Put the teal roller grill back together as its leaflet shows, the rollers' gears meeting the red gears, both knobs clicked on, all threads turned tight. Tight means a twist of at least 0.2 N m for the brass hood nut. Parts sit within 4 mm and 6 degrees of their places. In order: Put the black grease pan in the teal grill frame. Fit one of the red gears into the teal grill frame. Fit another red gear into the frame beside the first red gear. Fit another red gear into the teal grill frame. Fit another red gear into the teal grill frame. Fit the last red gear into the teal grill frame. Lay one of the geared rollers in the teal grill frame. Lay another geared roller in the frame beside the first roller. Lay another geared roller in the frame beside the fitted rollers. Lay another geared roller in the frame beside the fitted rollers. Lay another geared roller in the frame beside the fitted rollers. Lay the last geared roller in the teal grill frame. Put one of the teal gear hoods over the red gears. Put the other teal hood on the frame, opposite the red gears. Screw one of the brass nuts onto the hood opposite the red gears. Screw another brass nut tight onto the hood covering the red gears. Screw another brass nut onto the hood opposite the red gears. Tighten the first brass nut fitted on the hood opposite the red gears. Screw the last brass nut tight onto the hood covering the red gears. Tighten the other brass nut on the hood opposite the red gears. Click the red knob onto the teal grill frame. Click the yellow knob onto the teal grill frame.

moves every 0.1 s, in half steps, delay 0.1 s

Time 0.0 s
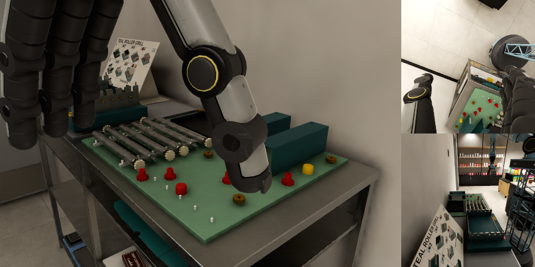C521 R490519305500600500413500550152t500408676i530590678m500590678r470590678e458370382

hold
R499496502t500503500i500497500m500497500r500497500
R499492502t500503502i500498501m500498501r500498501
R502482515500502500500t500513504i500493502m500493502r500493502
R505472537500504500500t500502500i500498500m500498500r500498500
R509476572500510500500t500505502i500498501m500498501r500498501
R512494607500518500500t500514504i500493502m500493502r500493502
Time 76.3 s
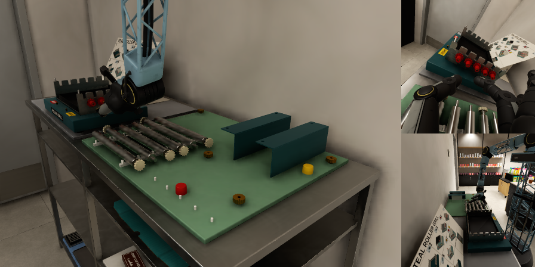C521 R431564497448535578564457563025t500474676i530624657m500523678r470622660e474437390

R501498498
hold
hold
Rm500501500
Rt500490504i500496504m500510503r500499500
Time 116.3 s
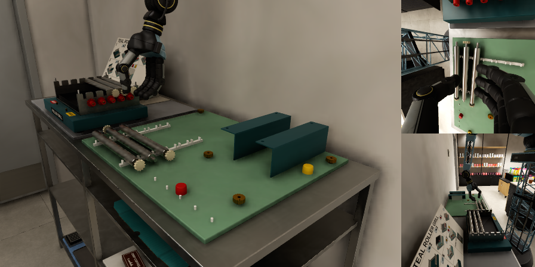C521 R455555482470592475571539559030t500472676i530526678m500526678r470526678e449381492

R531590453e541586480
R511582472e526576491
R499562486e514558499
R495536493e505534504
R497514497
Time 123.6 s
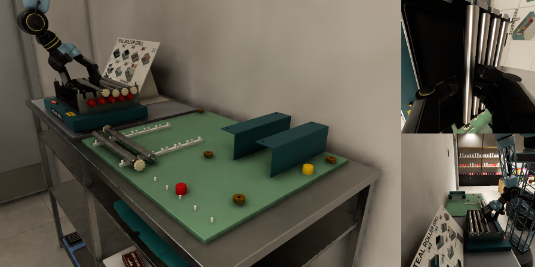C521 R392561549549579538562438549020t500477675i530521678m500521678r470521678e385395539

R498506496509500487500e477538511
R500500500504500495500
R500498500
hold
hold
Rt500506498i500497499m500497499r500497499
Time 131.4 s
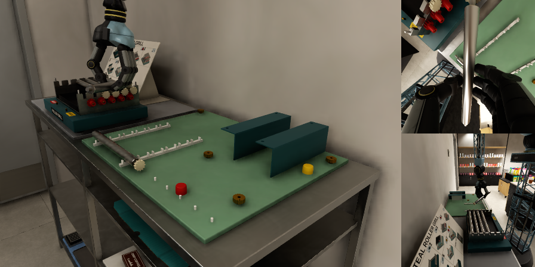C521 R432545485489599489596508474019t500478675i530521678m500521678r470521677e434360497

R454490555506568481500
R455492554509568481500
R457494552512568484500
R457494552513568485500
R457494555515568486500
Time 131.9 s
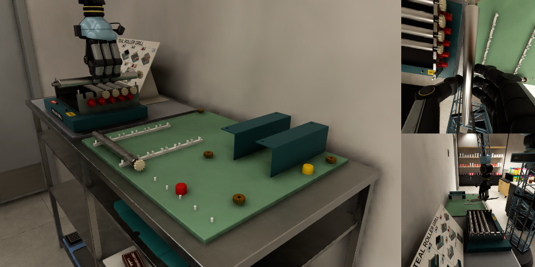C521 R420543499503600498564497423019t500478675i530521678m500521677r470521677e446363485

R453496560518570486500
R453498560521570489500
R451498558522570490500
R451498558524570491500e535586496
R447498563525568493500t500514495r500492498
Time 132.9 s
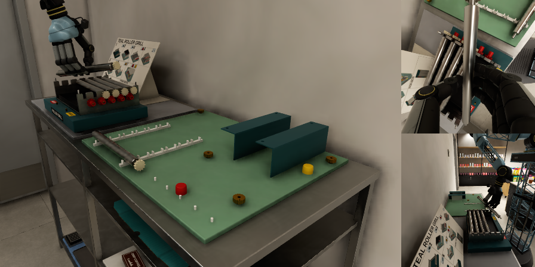C521 R395541531529594517450530419019t500478675i530520678m500521677r470521678e457404490

R449534561523544499500
R466544539516526500500
R483542520508512499500m500492498
R496526505
R500512500t500513496
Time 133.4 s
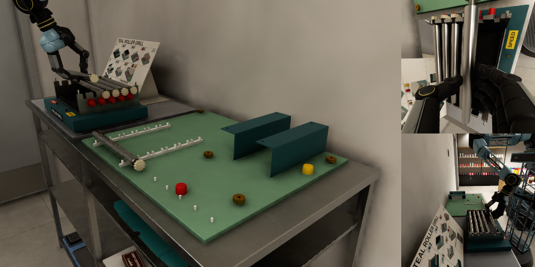C521 R385551543535591521430541441019t500478675i530520678m500521678r470521678e451421498

R500502500
hold
hold
Rt500512496i500492498m500493498r500493498
Rt500511496r500494498
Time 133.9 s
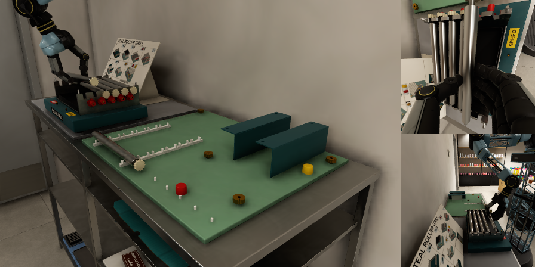C521 R385551543535591522430541441020t500477675i530520678m500521678r470521678e451421498

Rm500494498
Rt500510496i500493497
Rt500509497
Rr500495498
hold
R500500500i500493498
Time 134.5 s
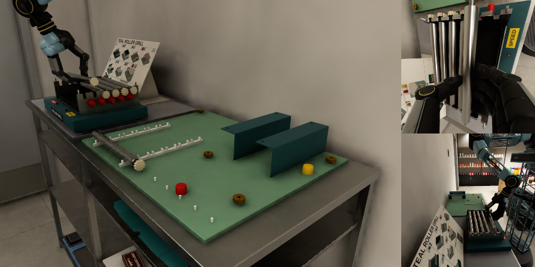C521 R386551543535591522430541441020t500477675i530520678m500521678r470521678e451421498

R500504500t500510496r500494498
R500510500
R500516500
R500518500502500501500
R499516502503500503500t500511496i500492497
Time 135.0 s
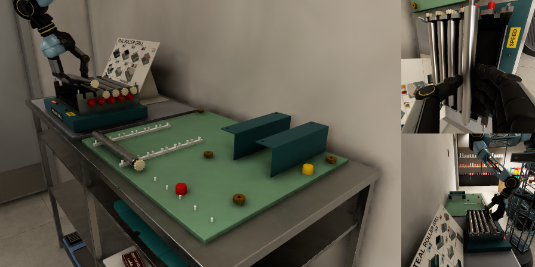C521 R386554543535591522430541441020t500477675i530520678m500521678r470521678e451423499

R500514500506500502500
R498518499508500499500
R498520496514500491500r500493498
R495520496521500479500
R494518495526498470500
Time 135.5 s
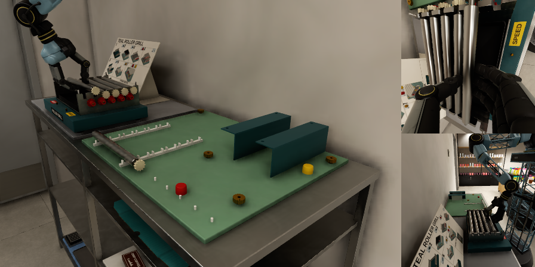C521 R386559543538588529432547445020t500477675i530520678m500521678r470521678e449431500

R493518496528498468500
R494514498522500472500
R497508497514500481500
R498504499
R500500500503500497500
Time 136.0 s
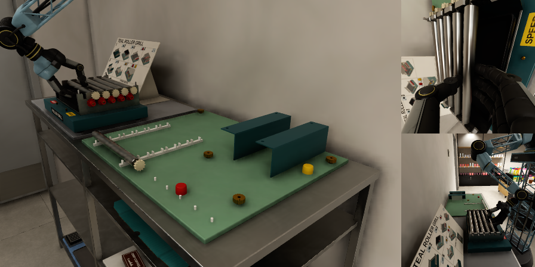C521 R385562543555571544445570455020t500477675i530520678m500521678r470521678e439442508

hold
hold
hold
Rt500506498i500496499m500496499r500496499
Rt500501500i500499500m500499500r500499500
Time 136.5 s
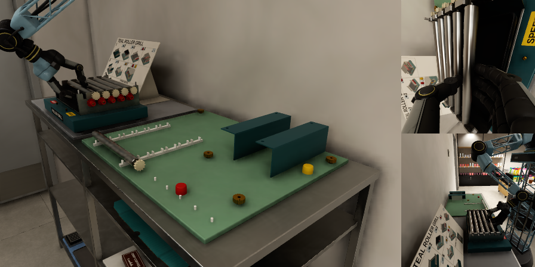C521 R385562543555571544445571455020t500477675i530521678m500521678r470521678e438442508

Rt500499500i500501500m500501500r500501500
hold
Rt500499500i500501500m500501500r500501500
R500498497t500499500m500501500r500501500
Rt500497500i500503500m500503500r500503500
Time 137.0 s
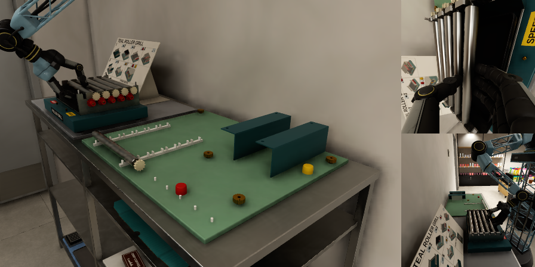C521 R385562543555571544445571455024t500475676i530523678m500523678r470523678e438442508

R495494496
R489482491
R483468483m500502500
R484448473493494499500t500499500i500501500r500501500
R493434462484484497500
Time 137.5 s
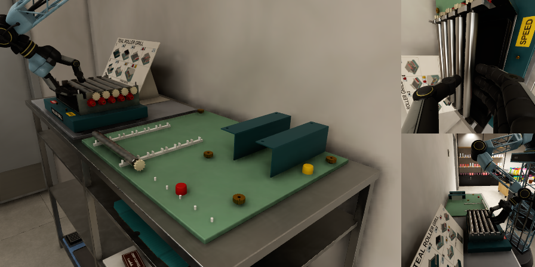C521 R382556539554572544446570453030t500473676i530525678m500526678r470525678e439439509

R517438451471472493500
R537456440460460494500
R550474437453450493500
R550488440451446495500
R549496444453444496500
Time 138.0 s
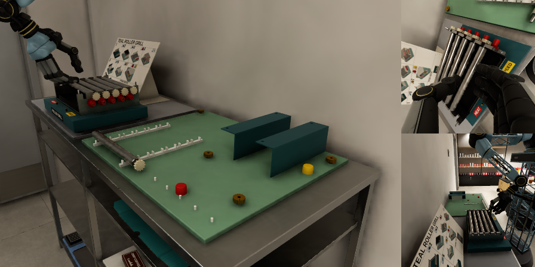C521 R390546525544582536474550418030t500472676i530526678m500526678r470526678e445411505

R546498447454442497500
R546498450457440500500
R544500453459438501500
R542500455462438504500
R541500456463436505500
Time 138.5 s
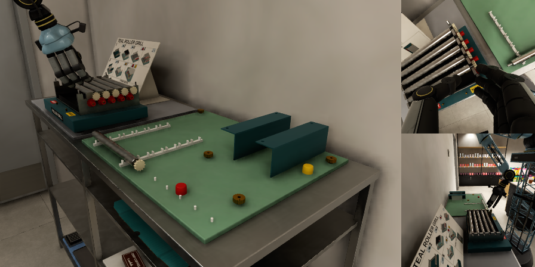C521 R401546512528593524524517404030t500472676i530526678m500526678r470526678e444385501

R541500456465434506500
R540502458468434509500
R540502458471434512500
R538502456472434513500
R541502456474432514500
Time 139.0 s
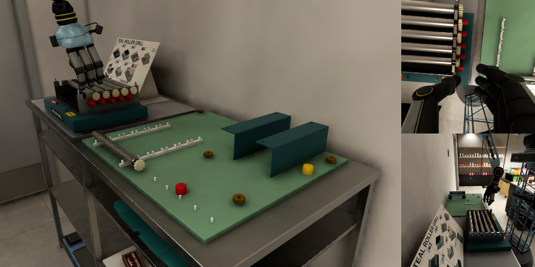C521 R410547500511599510574499432030t500472676i530526678m500526678r470526678e437368500

R541502456477432517500
R541504456481432518500
R542504455483432520500
R545506452486432522500
R545506452487432523500
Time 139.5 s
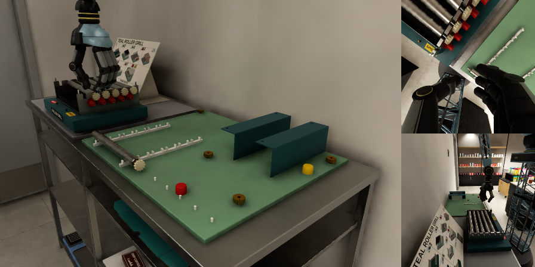C521 R421548489493600495599507487030t500472676i530526678m500526678r470526678e436364498

R546510447490434526500
R548512446493434529500
R552516441496436529500
R557520435498438530500
R561536428500448527500e578554414
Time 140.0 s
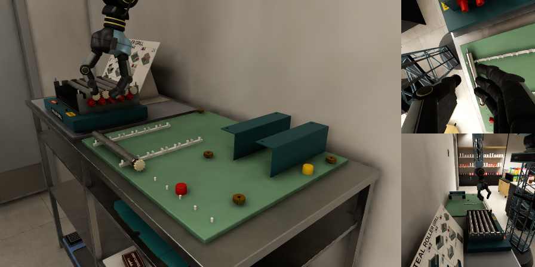C521 R433551474476595480585531543030t500472676i530526678m500526678r470526678e451370483

R561556428501460523500e577568416
R548578436501476514500e560590447
R531590450e542592473
R510584471e524582497
R499566483500500497500e511564509
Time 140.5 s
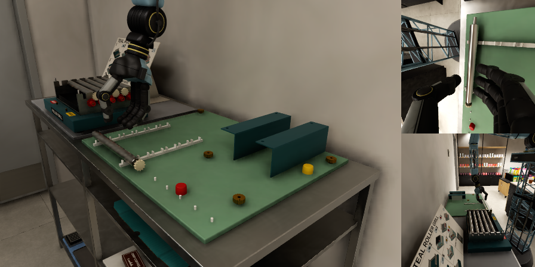C521 R443570459469592475571540558030t500472676i530526678m500526678r470526678e466391470

R495538493e502536513
R497518497
hold
hold
hold
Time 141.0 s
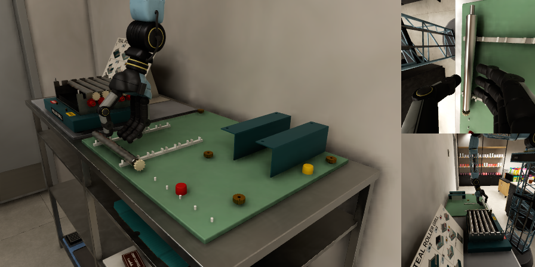C521 R443576458470592475571539559030t500472676i530526678m500526678r470526678e466396471

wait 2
R498502499
R496508499
R491522495
R488534492
R487536491
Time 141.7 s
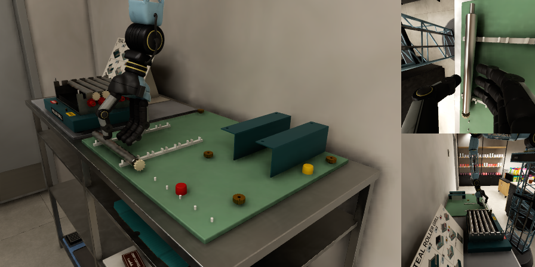C521 R441580457470592475571539559030t500472676i530526678m500526678r470526678e466400472

R491530492
R494520495
R497510497
hold
hold
Rt500503500i500496500m500496500r500496500
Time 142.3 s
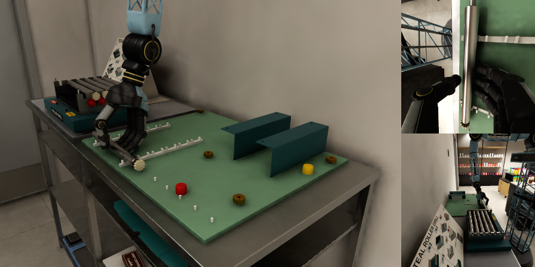C521 R440584456470592475571539559030t500472676i530526678m500526678r470526678e466405473

Rt500505500i500495500m500495500r500495500
Ri500495500m500495500r500495500
Rt500501500i500499500m500499500r500499500
Rt500505498i500497499m500497499r500497499
Rt500512496i500494498m500494498r500494498
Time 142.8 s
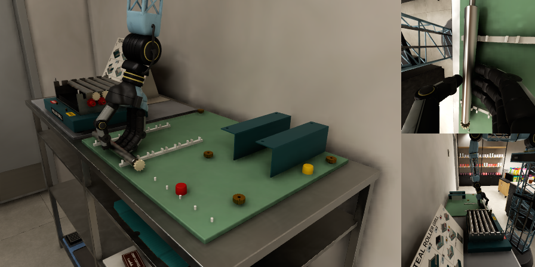C521 R440584456470592475571539559020t500477675i530521678m500521678r470521678e466405473

Rt500516494i500491497m500492497r500492497
R500494500r500492497
R499476502i500491497m500491497r500491497
R499446502t500513495
R495414509
R487388518m500492498r500492498
R471382539t500512496
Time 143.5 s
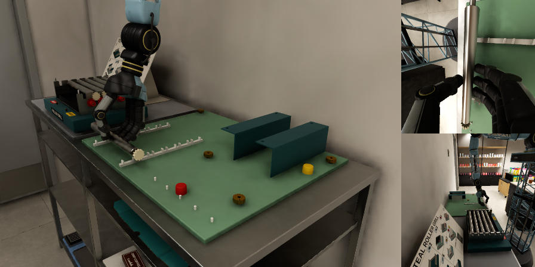C521 R439572457470592475571539559019t500478675i530521678m500521678r470521678e464389473

R454394561m500493498
R439418585
R427442601t500511496i500493498r500493498
R422462607503500497500e436464569
R420476606507500492500t500510496m500494498e430472577
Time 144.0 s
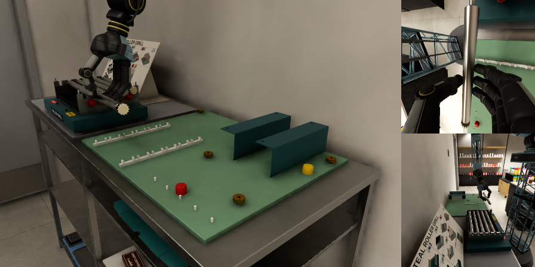C521 R425550476471592475571538559020t500478675i530521678m500521678r470521678e448369487

R428486597511500488500r500494498e421474580
R441490576512500484500t500510497i500494498e416478578
R454494558514500481500
R459494549514500481500
R459494549514500481500
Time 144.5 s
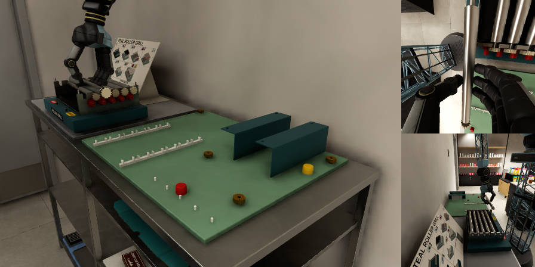C521 R410547497484597485575522562020t500477676i530521678m500521678r470521678e426363507

R461494551514500481500t500509497m500495498
R461494548514498481500
R463496545514498481500e388496561
R463496545516500479500r500495498e389500554
R463496545516500479500e390502547
